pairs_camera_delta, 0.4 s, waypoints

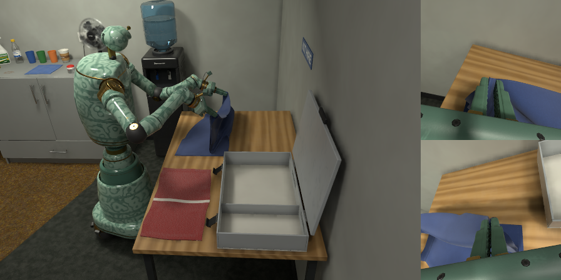R 20 -131 1693, 74 41 54, 17 66 -73, 4. L 91 -285 2064, 94 32 11, -8 51 -86, 11. Base. Camera 997, -5 -86 -52

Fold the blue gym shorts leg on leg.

R: position x=+51 y=-36 z=-25 rotation rx=-3.9 ry=+4.8 rz=+2.1 grip=+2 | L: position x=+29 y=-14 z=-12 rotation rx=+0.0 ry=+0.0 rz=-0.1 grip=-6 | base forward=+0 left=+0 turn_left=+0.0
